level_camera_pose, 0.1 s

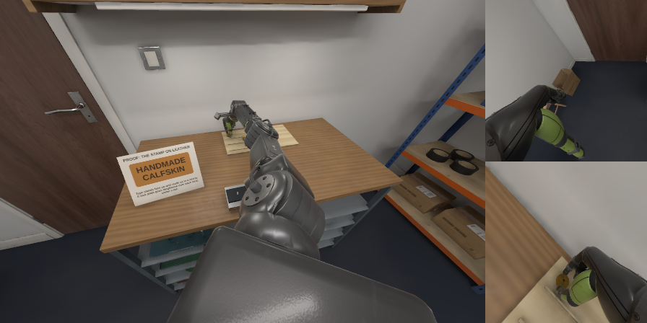R -82 514 806, -1 100 1, -47 -1 88, 15, tips 15 25 124, 15 65 125, 7 44 66, -9 40 59, -21 39 53. L -429 192 -302, 0 100 0, 94 0 -34, 96, tips 15 12 123, 21 -106 124, 4 -106 125, -13 -107 122, -28 -104 102. Base. Head -70 42. Camera 536, 0 67 74, 100 0 0
R480628451499600501453499588015t500500500i500500500m500500500r500500500l500500500 L393548175500600500594500466096t500500500i500500500m500500500r500500500l500500500 B500500500 E500500

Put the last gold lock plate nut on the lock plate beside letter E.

R480628452499600501453499588000t500505499i501495499m500500499r499502499l500500499
